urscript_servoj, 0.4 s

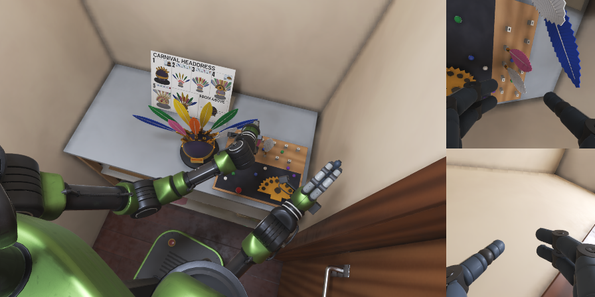R joints 20 -20 141 1 -26 -1, 484 -370 1394, 66 -24 71, -66 24 71, 38, tips 0 -28 145, 12 27 147, -12 27 147. L joints -41 24 83 -49 -62 -116, 637 -126 1075, 45 -8 -89, 88 24 42, 56, tips 0 37 146, 12 -36 146, -12 -36 146. Torso joints 768. Base. Camera 147 -226 2022, 38 19 -91, 45 -89 0
servoj([0.3553, -0.3497, 2.4569, 0.0174, -0.4482, -0.0131]) # right
rq_move(178) # right
set_thumb([0.000, -0.028, 0.145]) # right
set_index([0.012, 0.027, 0.147]) # right
set_middle([-0.012, 0.027, 0.147]) # right
servoj([-0.7212, 0.4128, 1.4546, -0.8598, -1.0815, -2.0258]) # left
rq_move(141) # left
set_thumb([0.000, 0.037, 0.146]) # left
set_index([0.012, -0.036, 0.146]) # left
set_middle([-0.012, -0.036, 0.146]) # left
set_torso([0.768])
set_base([0.000, 0.000, 0.0000])

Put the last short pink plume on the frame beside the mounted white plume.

servoj([0.3550, -0.3473, 2.4567, 0.0164, -0.4504, -0.0123]) # right
rq_move(179) # right
set_thumb([0.000, -0.029, 0.145]) # right
set_index([0.012, 0.027, 0.146]) # right
set_middle([-0.012, 0.026, 0.146]) # right
servoj([-0.7211, 0.4138, 1.4560, -0.8592, -1.0828, -2.0275]) # left
rq_move(140) # left
set_thumb([0.000, 0.038, 0.145]) # left
set_middle([-0.012, -0.037, 0.146]) # left
set_torso([0.728])
set_base([0.000, 0.000, -0.0001])
